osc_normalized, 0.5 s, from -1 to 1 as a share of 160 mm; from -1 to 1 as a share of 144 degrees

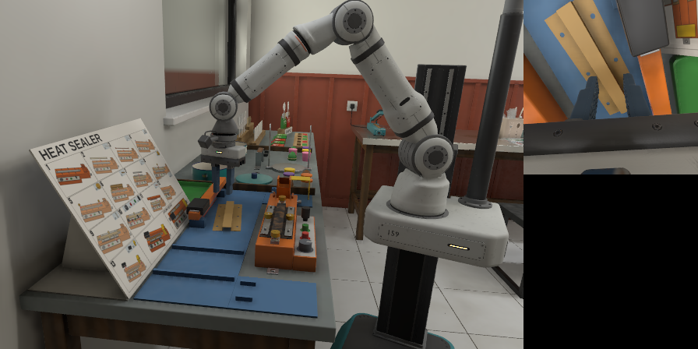R 333 -477 885, 1 0 -100, 11 -99 1, 28. Base. Camera 1154 49 1201, -86 -43 -27, -45 89 3

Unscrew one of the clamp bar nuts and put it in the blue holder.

[0.278, 0.746, 0.051, 0.002, 0.003, -0.178, 0.48, 0.000, 0.000, 0.000]
